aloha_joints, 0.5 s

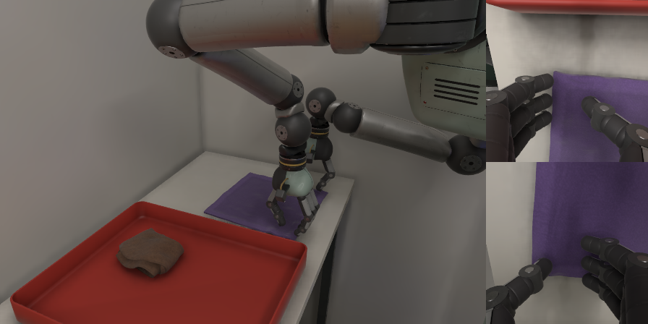R joints 3 4 -29 108 17 -107 -19, 438 -89 839, 4 1 -100, 85 53 4, 30, tips 0 -25 145, 23 23 147, 0 23 147, -23 23 146. L joints 85 21 -123 115 -58 -16 20, 354 87 834, -4 -2 -100, 94 34 -4, 30, tips 0 25 145, 23 -23 147, 0 -23 147, -23 -23 147. Torso joints 818. Base. Camera -138 696 1357, 67 -61 -43, -68 -74 0
[1.487, 0.359, -2.152, 2.005, -1.015, -0.281, 0.354, 0.24, 0.000, 0.025, 0.145, 0.023, -0.023, 0.147, 0.000, -0.023, 0.147, -0.023, -0.023, 0.147, 0.055, 0.077, -0.510, 1.883, 0.299, -1.866, -0.331, 0.24, 0.000, -0.025, 0.145, 0.023, 0.023, 0.147, 0.000, 0.023, 0.147, -0.023, 0.023, 0.146, 0.818, 0.000, 0.000, 0.000]

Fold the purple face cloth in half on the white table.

[1.562, 0.373, -2.115, 2.087, -1.074, -0.228, 0.339, 0.25, 0.000, 0.025, 0.145, 0.023, -0.023, 0.147, 0.000, -0.024, 0.147, -0.023, -0.023, 0.147, 0.031, 0.139, -0.508, 2.023, 0.323, -1.932, -0.249, 0.24, 0.000, -0.025, 0.145, 0.023, 0.023, 0.147, 0.000, 0.023, 0.146, -0.023, 0.024, 0.146, 0.818, 0.000, 0.000, 0.000]
